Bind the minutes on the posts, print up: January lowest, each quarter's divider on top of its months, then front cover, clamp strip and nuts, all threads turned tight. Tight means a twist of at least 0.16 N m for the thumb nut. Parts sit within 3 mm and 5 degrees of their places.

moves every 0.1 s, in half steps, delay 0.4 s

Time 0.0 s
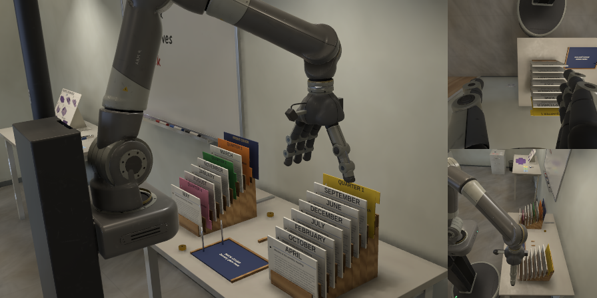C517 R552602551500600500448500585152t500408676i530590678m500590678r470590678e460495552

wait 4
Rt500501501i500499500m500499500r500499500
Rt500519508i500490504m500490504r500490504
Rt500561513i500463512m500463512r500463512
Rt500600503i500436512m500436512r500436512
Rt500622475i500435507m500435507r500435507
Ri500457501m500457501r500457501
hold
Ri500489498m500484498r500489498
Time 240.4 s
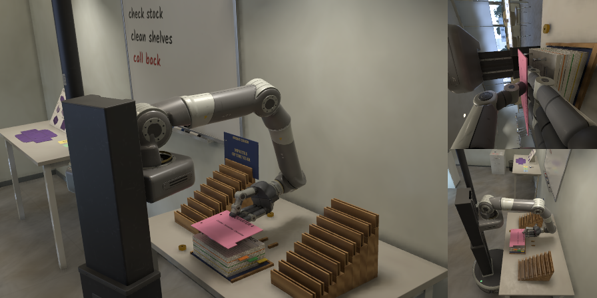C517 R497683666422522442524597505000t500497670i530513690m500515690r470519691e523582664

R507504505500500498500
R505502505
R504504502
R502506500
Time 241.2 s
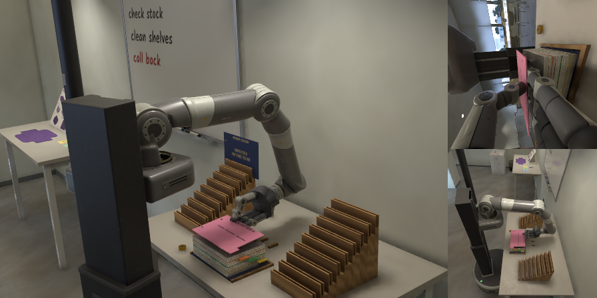C517 R497687667422523442525597506000t500496670i530513690m500515690r470519691e523586665

hold
R502502500502502496500
R502504500503502494500
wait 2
Rt500492504i500501500m500499500r500499500
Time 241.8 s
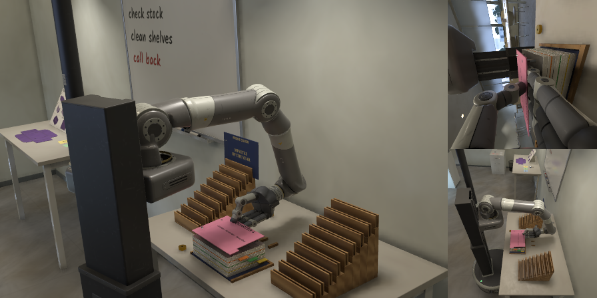C517 R497687667422524442525597506000t500497670i530513690m500515690r470519691e523586665

Rt500487506m500499500r500499500
Rt500484507i500501500m500499500r500499500
Rt500486505
Rt500499500i500503501m500501500
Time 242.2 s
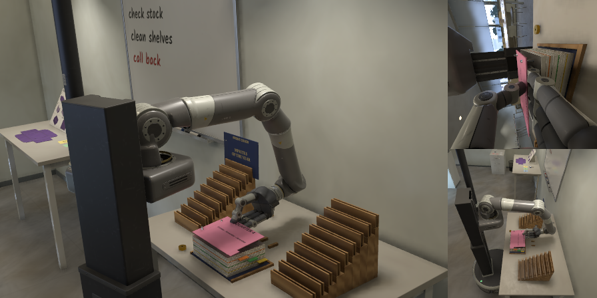C517 R497688667422526443527596507000t500496670i530513690m500515690r470519691e523585664

R500500500t500506497
Rt500510496m500501500
Rt500508496
hold
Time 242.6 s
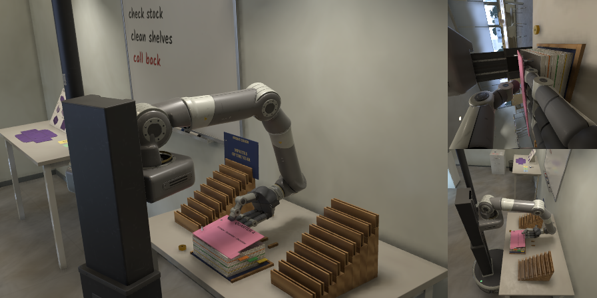C517 R498688667422526443527596507010t500482677i530509689m500515690r470518691e523585664

hold
R516500498t500504497
R533500496t500505496
R543500495t500506496
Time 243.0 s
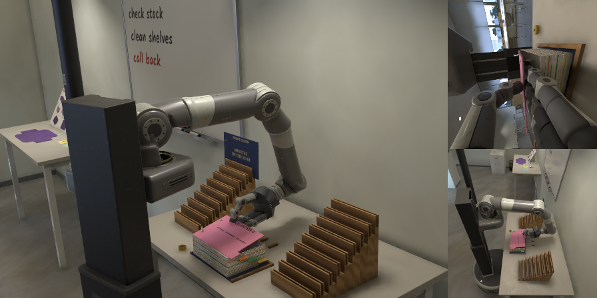C517 R498688667422526443527596507000t500490673i530513690m500513690r470518691e523585664

R543500493t500507495e507516491
R541498493t500505497
R539496495502500498500t500497503
R533484496505500495500t500494506
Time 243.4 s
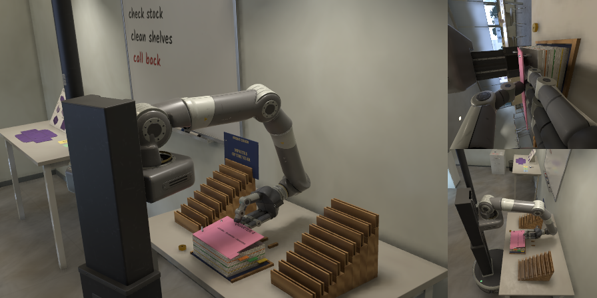C517 R502688666422526443527596507000t500493671i530513690m500514690r470518691e524586664

R522468499507498489500t500493506
R515446508512498483500t500495504
R514426520514498482500
R515414528514498482500
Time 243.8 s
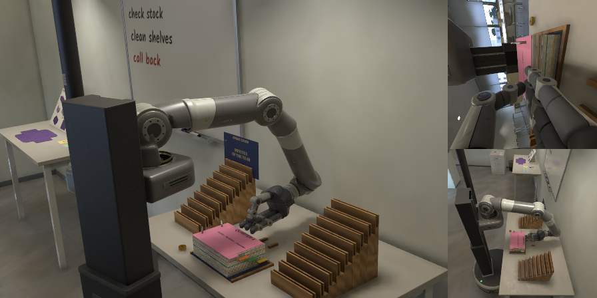C517 R512687665422528444529595508000t500494670i530513690m500513690r470518691e525589662

R514408534514498482500
R515406538514500482500e474398479
R515406542514500482500e470406478
R511412544514498482500e464414483
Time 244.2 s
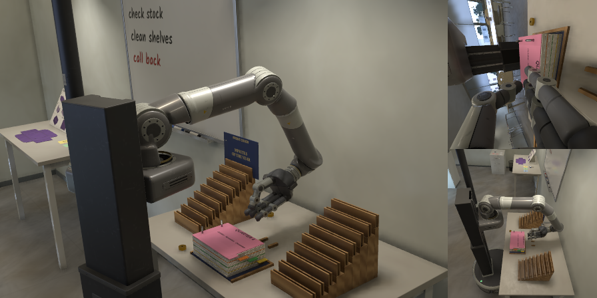C517 R515674668427542446540590517000t500488675i530513690m500512689r470518691e524572659

R506418551517498480500
R499424558517498478500
R494434562517498478500
R490444565519500476500
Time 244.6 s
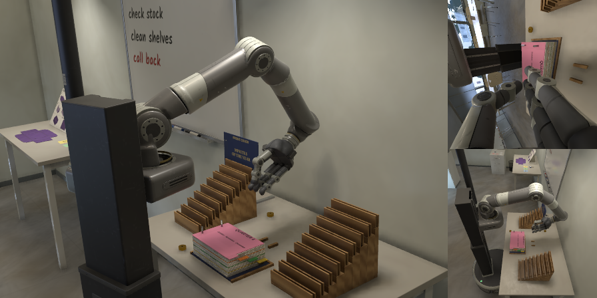C517 R519654677436559451553580527000t500488675i530513690m500512689r470518691e519548655

R486452569519500476500
R481458570519498476500
R477464574519498474500
R475470575519500474500
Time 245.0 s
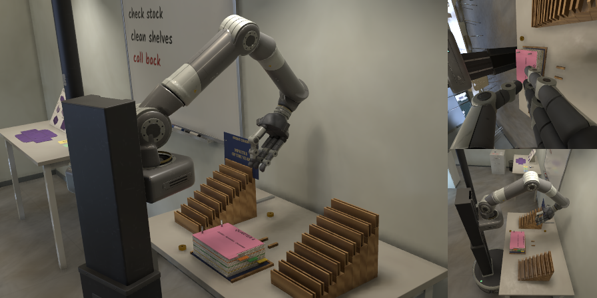C517 R519639690448575459565566538000t500488675i530513690m500512689r470518691e509531653

R473476573521500474500
R473480573521498474500e462470497
R471482575519498474500
R471486575519498474500
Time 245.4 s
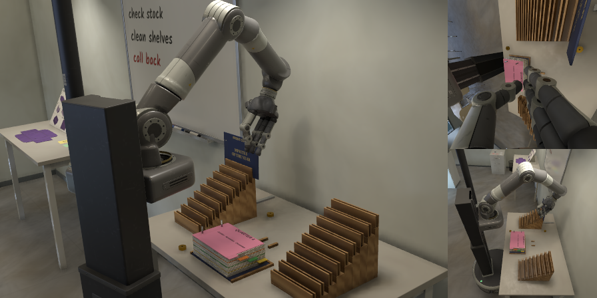C517 R515630706465589471576545547000t500488675i530513690m500512689r470518691e498520653

R468488577521498474500
R469488575521498474500
R469490575521498474500
R468492577521498474500
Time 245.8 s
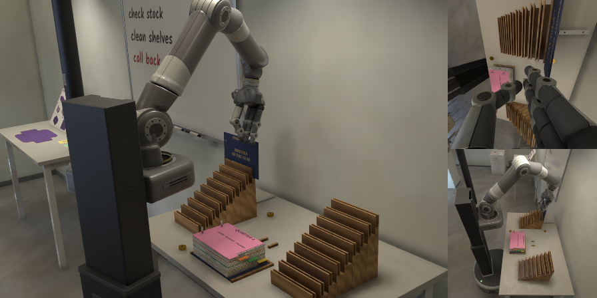C517 R509626723484597484582522553000t500488675i530513690m500512689r470518691e488513653

R469494575521498476500
R471496569519498476500
R474500561517498478500
R482506546514498484500
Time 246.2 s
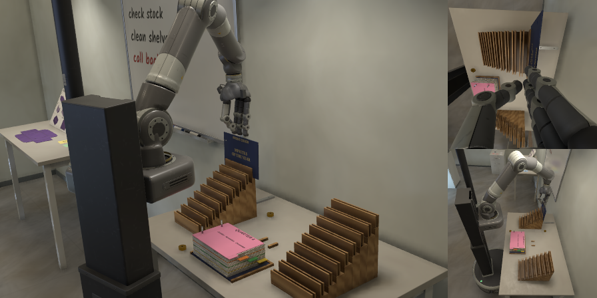C517 R502624741503600500583498556000t500488675i530513690m500512689r470518691e479509656

R490512529509500491500
R497508512505500495500
hold
hold
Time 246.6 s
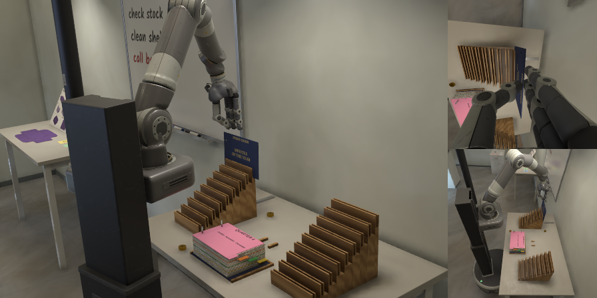C517 R496623756520597513580477555000t500488675i530513690m500512689r470518691e471508661

hold
hold
R504514497500506502500
R507526493500512502500
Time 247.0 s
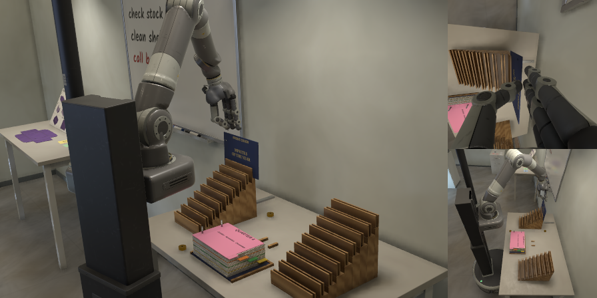C517 R496624759523596516579472555000t500488675i530513690m500512689r470518691e469508663

R507532495498510500500
R506532497500506500500
R502530498e513512512
R499530496500498500500
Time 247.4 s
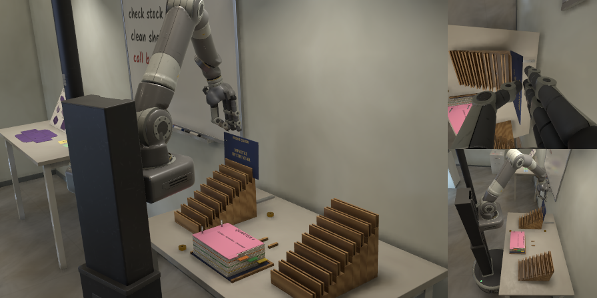C517 R496627758523596515581473552000t500488675i530513690m500512689r470518691e469509663

R495528495500492500500
R491524495500488500500t500499501
R493514495500490500500
hold
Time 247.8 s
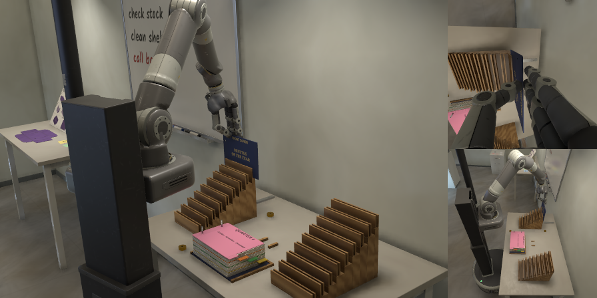C517 R497634758523596514583473549000t500488675i530513690m500512689r470518691e471511666

Rt500504497
Rt500504497
Rt500511496
Rt500514495
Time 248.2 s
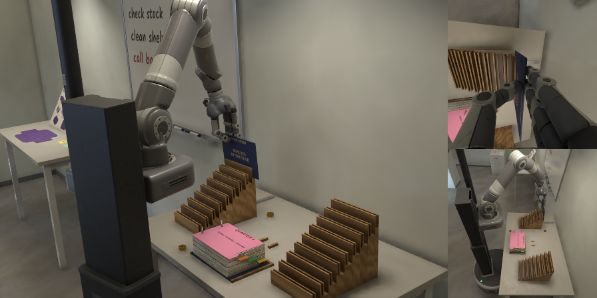C517 R495638757522596515579473555002t500487676i530513690m500512690r470518691e472512667

Rm500502500
Rt500510496m500498500
Rt500508496i500499500m500496499
Ri500498500
Ri500495499
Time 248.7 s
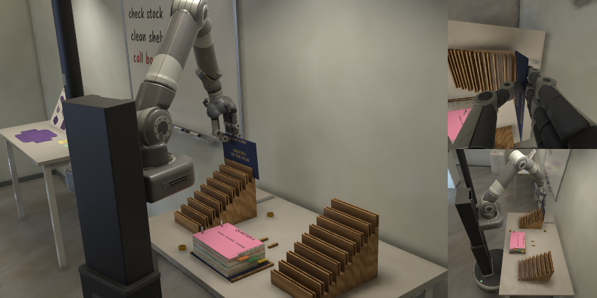C517 R496638757522596515579473555000t500490674i530513690m500514690r470518691e472512667

hold
hold
hold
R502498500
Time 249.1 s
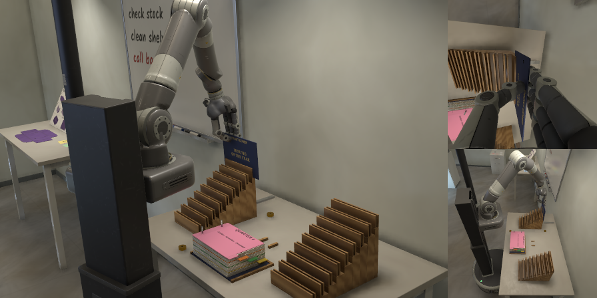C517 R496638757522596515579473555000t500494674i530516690m500514690r470518691e472512667

hold
R502500500
hold
hold
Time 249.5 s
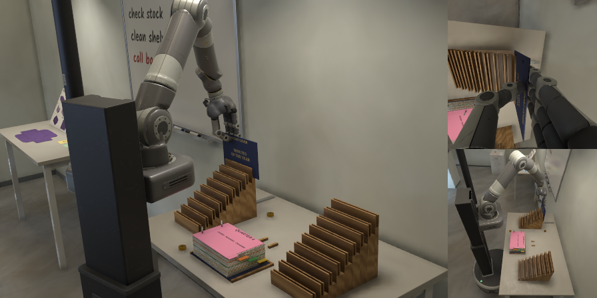C517 R496638757522596515579473555000t500494674i530515690m500514690r470519691e472512667

hold
R500498498
R498498498
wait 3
R502476500
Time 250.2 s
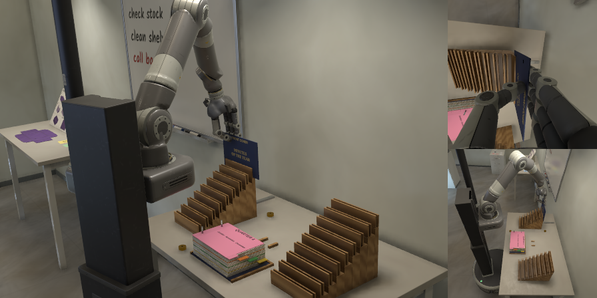C517 R496638757522596515579473554000t500495673i530515690m500514690r470519691e472512667

R502450500
R502424500
R503416492498500502500
R509450463491500511500
R514496431485500520500
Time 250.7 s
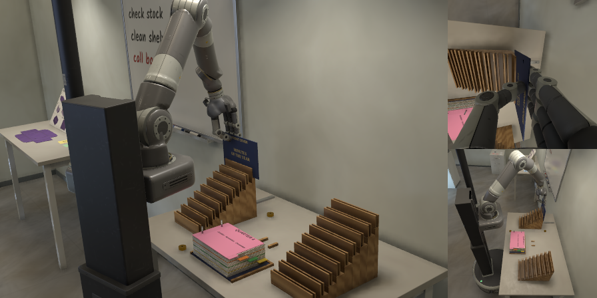C517 R496637756522596515579473555000t500495673i530515690m500514690r470519691e472511666

R518522420483500526500r500498500
R518530418480500528500
R516534417480500528500e549514482
R514538417480500528500e550518484
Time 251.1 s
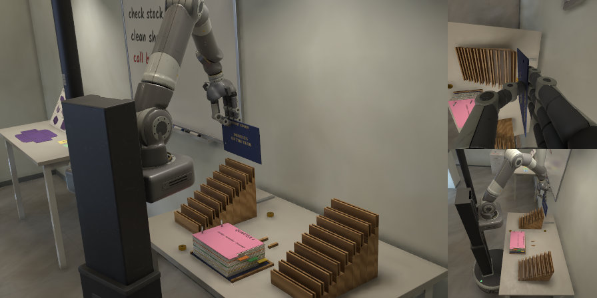C517 R496621753519597513580477555000t500495673i530513690m500515690r470519691e470506659

R516538417481500526500e548520488
R516538419481500526500
R512540421481500526500
R509540423480500528500
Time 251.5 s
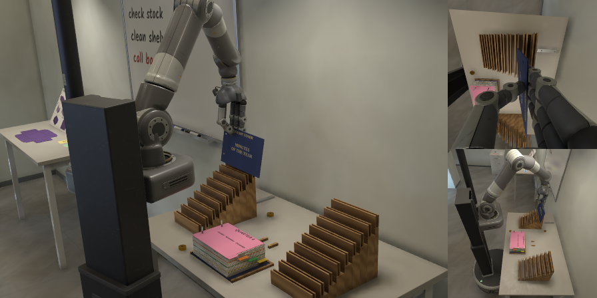C517 R500627735499600500582501557000t500495673i530513690m500515690r470519691e478507653

R509540427480500528500
R509540429478500528500
R505542430478500528500
R502544434480500528500
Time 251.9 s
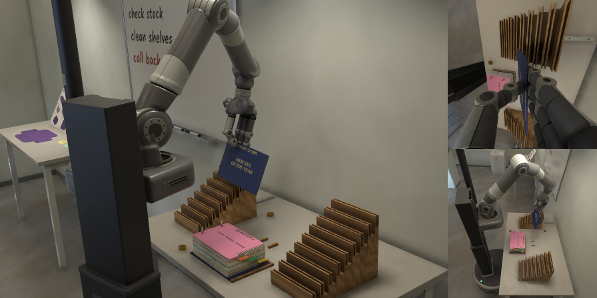C517 R502636717479597486580525555000t500495673i530513690m500515690r470520691e489512650

R500544437480500528500
R498544437478500528500
R493546441478500528500
R491548444478500528500
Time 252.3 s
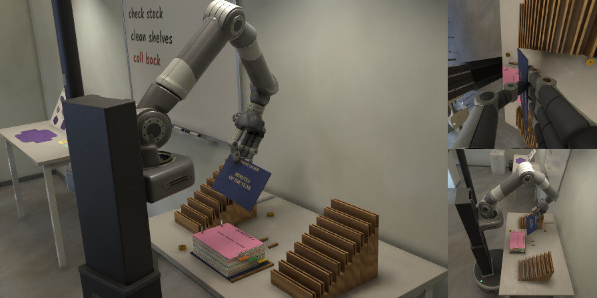C517 R503645700459587472572549549000t500495673i530513690m500516690r470520691e500521651

R490548448480500528500
R490550448480498530500
R488554448478498530500e541594511
R488560450478500528500
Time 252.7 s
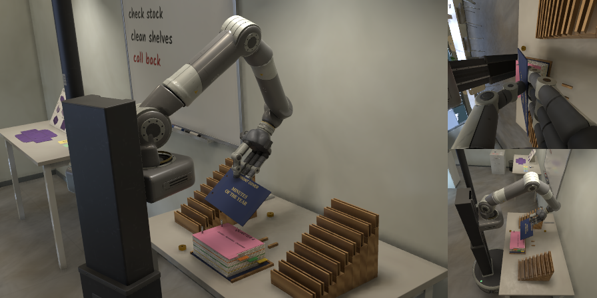C517 R502654686442571461559570540000t500495673i530513690m500516690r470520691e511534653

R489562454483500524500
R490562463486498518500
R493550479491498511500
R497534492
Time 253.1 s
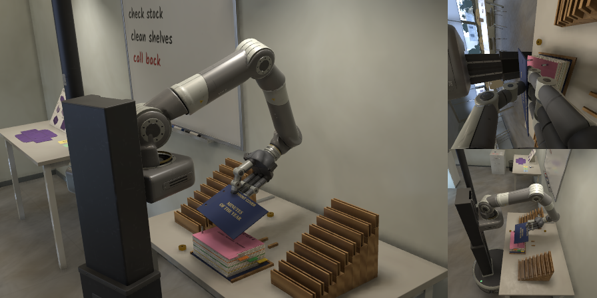C517 R499665674428549451540587528000t500495673i530513690m500516690r470520691e520553656

R500518496500500500500
hold
hold
hold
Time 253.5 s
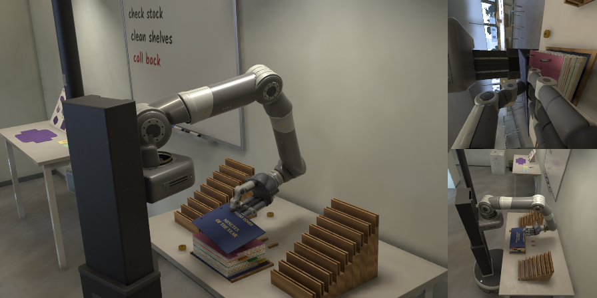C517 R497678666422532446527595518000t500495673i530513690m500516690r470520691e525572658

hold
R500500502494498499500
R500502504488498501500
R497502506486496500500
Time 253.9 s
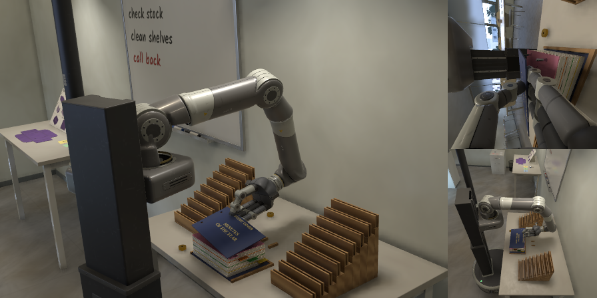C517 R497680666422532446526595518000t500495673i530513690m500516690r470520691e525574659

R497502506486496500500
R499504506486496500500
R498508504488496501500
R498514502492496499500
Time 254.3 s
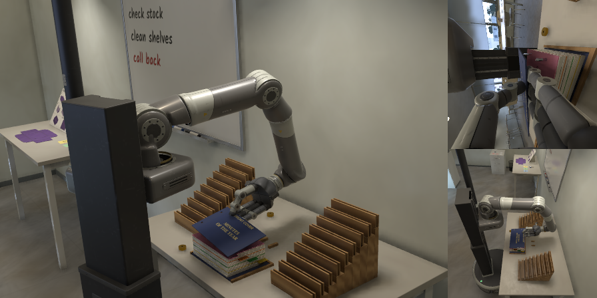C517 R497680666423530444527595515000t500495673i530513690m500516690r470520691e524575661

R500518500496498500500
R500518500
R500516500
R502512502
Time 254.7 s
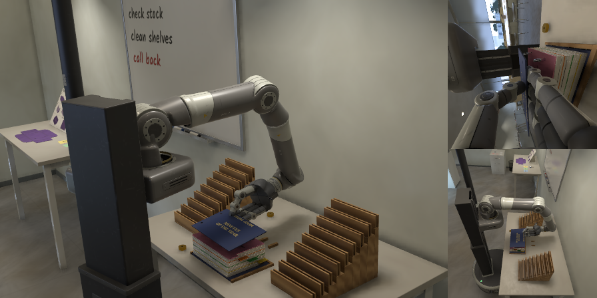C517 R497681667424525440526596507000t500495673i530513690m500516690r470520691e522580666

R504508502
R504506500
R502506500
R500504500
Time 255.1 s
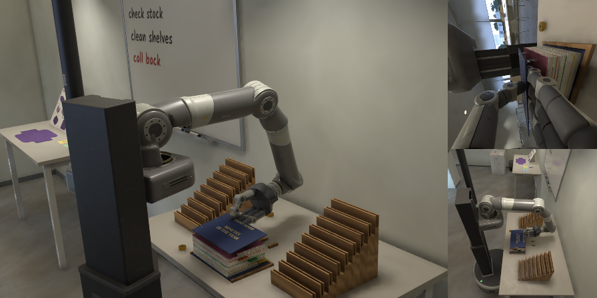C517 R497685667425523438526596505000t500495673i530513690m500516690r470520691e522584667

hold
hold
R500500500
R500502500
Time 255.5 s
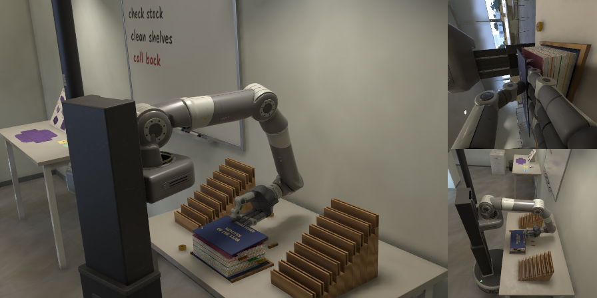C517 R497687667425523438526596505000t500495673i530512690m500516690r470521691e521586667

hold
hold
hold
Rt500482507i500501500m500499500r500499500
Rt500481507i500501500m500499500r500499500
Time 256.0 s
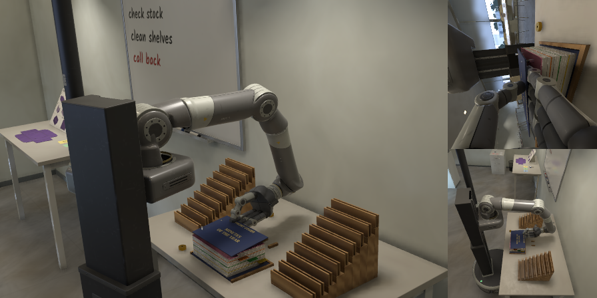C517 R497687667425523438526596505000t500495673i530512690m500516690r470521691e521587668

Rt500481507i500501500m500499500r500499500
Rt500490504i500501500m500500499
Rt500500501m500500499
Rt500506498m500501500
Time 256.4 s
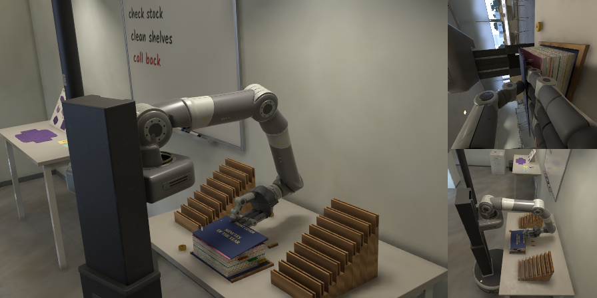C517 R497688667425523438526596505003t500489676i530512689m500516690r470520691e521587668

Rt500505498r500501500
hold
Rt500503498
hold
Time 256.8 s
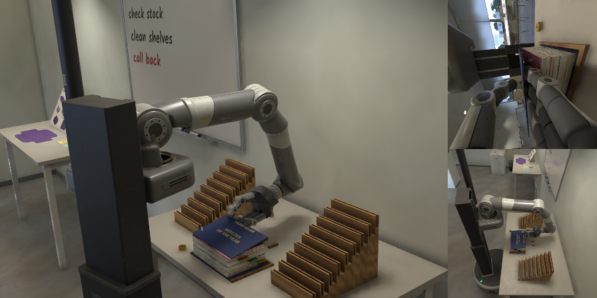C517 R497687667425523438526596505013t500478680i530511689m500514689r470520691e521587668

hold
R516500498t500503498
R533500496
R541500495t500503498
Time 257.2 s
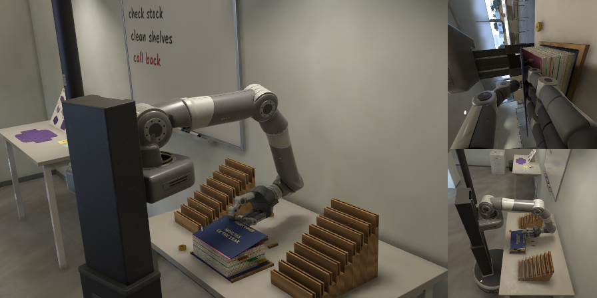C517 R497687667425523438526596505010t500482678i530511689m500516690r470518691e521587668

R541500495
R539500495
R539498495
R533486494502500496500
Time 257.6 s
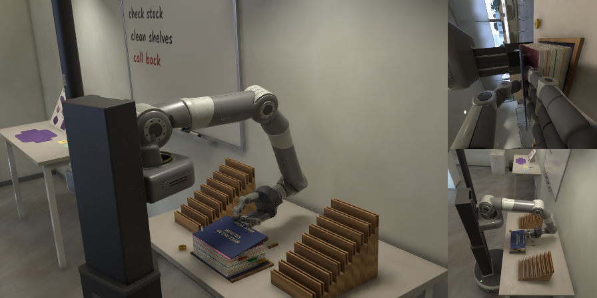C517 R502687667425523438526596505007t500486676i530512689m500516690r470518691e522588667

R525470495507500491500t500502499
R519456496512498485500t500503498e513424473
R512450497516498482500
R510448499521500478500t500503498
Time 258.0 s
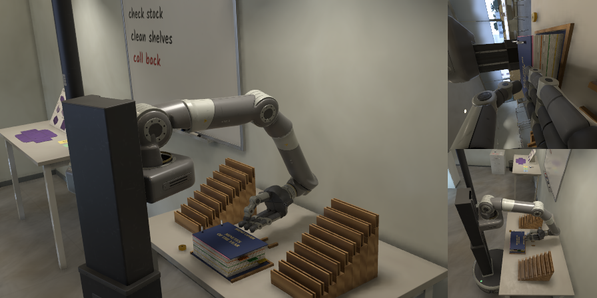C517 R510687666425523439526596505005t500487675i530512689m500516690r470518691e522591667

R508452499521500474500t500503498
R506456499522498472500
R506460499521498474500t500502498
R504466499519500478500
